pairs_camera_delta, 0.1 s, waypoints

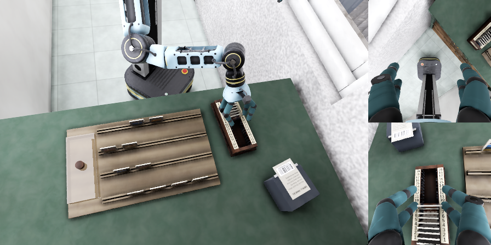R 191 -19 752, 20 80 57, -96 29 -6, 46, tips 19 -31 131, 19 31 131, -19 31 131, -19 -32 131. L 320 -446 685, -10 39 92, -54 75 -38, 112, tips 19 66 131, 19 -66 131, -19 -66 131, -19 66 131. Base. Camera 759, 10 -39 -92

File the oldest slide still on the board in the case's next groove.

R: position x=+3 y=+4 z=+12 rotation rx=-0.9 ry=-2.5 rz=+1.0 grip=+2 thumb thumb_x=+0 thumb_y=-2 thumb_z=+1 index index_x=+0 index_y=+2 index_z=+1 middle middle_x=+0 middle_y=-3 middle_z=+0 ring ring_x=+0 ring_y=+4 ring_z=+0 | L: position x=+0 y=+0 z=+0 rotation rx=-0.1 ry=+0.0 rz=+0.0 | base forward=+0 left=+0 turn_left=+0.0
